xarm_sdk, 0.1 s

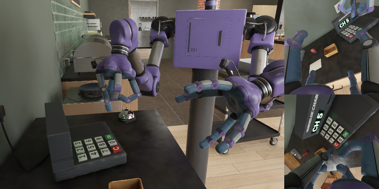R 692 -265 1080, 42 -3 -91, -50 83 -26, 14, tips 0 0 179, 34 0 132, 0 34 132, -34 0 132. L 742 34 1102, 49 -78 -39, -78 -59 21, 195, tips 0 110 179, 110 0 179, 0 -110 179, -110 0 179. Camera 1302 70 1357, -89 -32 -32, -34 94 0
right.set_servo_cartesian([692.1, -265.3, 1080.4, -163.8, 19.4, -143.6])
right.set_gripper_position(62)
right.move_thumb(0.0, 0.2, 179.1)
right.move_index(34.3, 0.4, 132.1)
right.move_middle(0.0, 34.0, 132.3)
right.move_ring(-34.5, 0.5, 132.4)
left.set_servo_cartesian([742.3, 34.3, 1101.8, 151.6, -63.8, -26.9])
left.set_gripper_position(850)
left.move_thumb(0.0, 109.8, 178.8)
left.move_index(109.9, 0.0, 178.8)
left.move_middle(0.0, -109.9, 178.8)
left.move_ring(-109.9, 0.0, 178.8)

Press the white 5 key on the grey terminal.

finish()
